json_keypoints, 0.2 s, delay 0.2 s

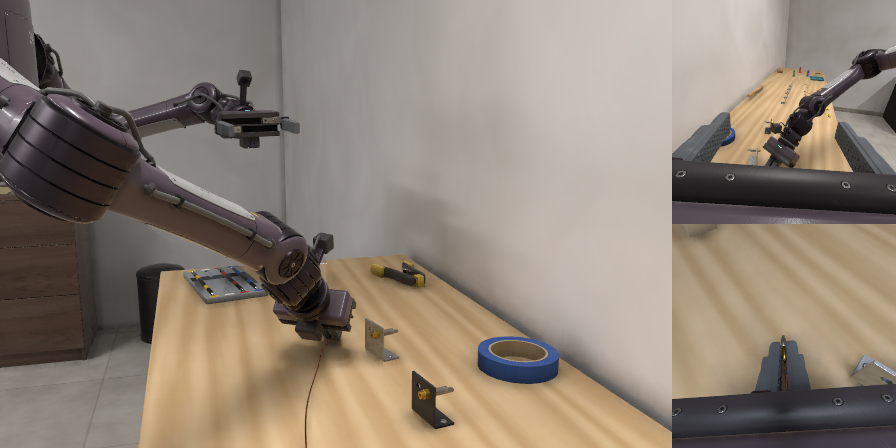R 570 -80 16, 42 63 -66, 83 -56 0, 5. L 494 115 335, 17 -98 -7, -99 -17 -2, 110. Camera 355 -1006 373, 23 95 -19, 97 -24 -1
{"right": {"points": [519.9, -155.7, 94.8, 559.9, -73.5, 16.1, 580.6, -87.4, 16.0]}, "left": {"points": [473.5, 233.1, 343.5, 429.4, 104.4, 333.8, 557.6, 125.9, 336.4]}}

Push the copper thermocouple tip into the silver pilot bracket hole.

{"right": {"points": [504.2, -159.6, 108.3, 559.4, -83.6, 32.9, 574.6, -97.2, 33.1]}, "left": {"points": [473.3, 233.2, 343.6, 429.2, 104.4, 333.8, 557.4, 126.0, 336.6]}}
